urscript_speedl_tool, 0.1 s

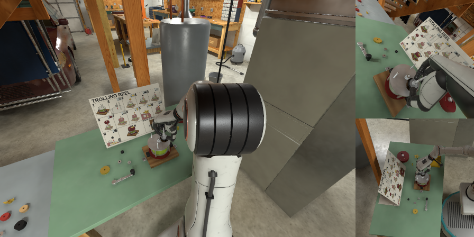R -74 611 584, -2 100 2, -84 -3 54, 15, tips 24 39 155, 25 89 156, 9 62 97, -14 57 87, -30 57 79. Base. Camera 722, 0 63 77, 100 0 0

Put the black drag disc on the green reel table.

speedl(in_tool([0.001, 0.001, -0.011, 0.00, 0.00, 0.00]), a=5)
rq_move(254)
set_thumb([0.003, 0.010, 0.001])
set_index([0.000, 0.000, 0.000])
set_middle([0.000, 0.005, -0.016])
set_ring([0.000, 0.000, 0.000])
set_little([-0.002, 0.004, -0.011])
set_base([0.000, 0.000, 0.00])
